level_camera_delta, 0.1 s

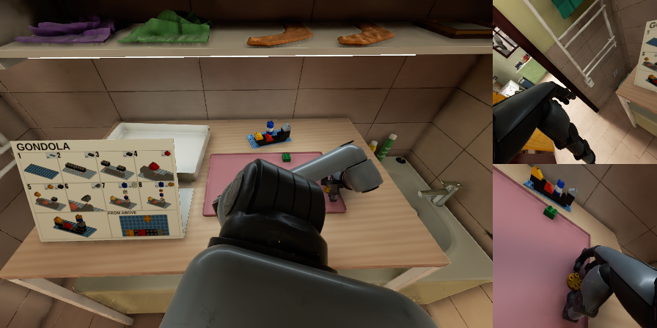R 301 590 461, -1 100 1, 14 0 99, 26, tips 17 17 108, 27 75 109, 6 44 75, -13 40 67. L -507 246 -32, 0 100 0, 96 0 -27, 96, tips 17 13 122, 29 -106 123, 6 -107 125, -18 -107 121. Base. Head -75 45. Camera 594, 0 70 71, 100 0 0

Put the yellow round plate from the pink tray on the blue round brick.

R501503500500500500501t500500499i500500500m500500500r500500500 L500500500 B500500500
